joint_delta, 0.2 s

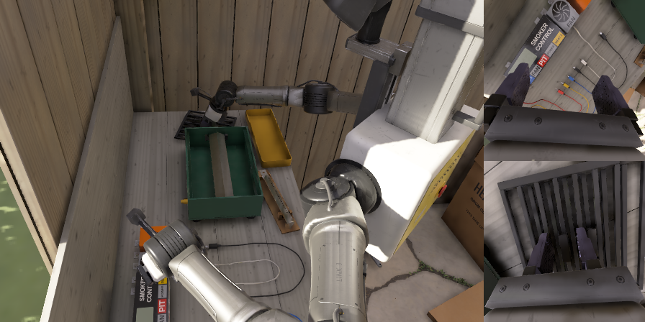R joints 67 12 -73 46 -114 55 0, 741 -96 35, 39 24 -89, 53 -85 0, 36. L joints 64 129 -74 137 -70 50 -6, 240 483 249, 40 -23 -89, -20 -97 16, 94. Torso joints 323. Base. Camera -161 768 965, 47 -58 -66, -74 -67 6

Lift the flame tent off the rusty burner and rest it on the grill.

R503503500506500505504500 B500500500
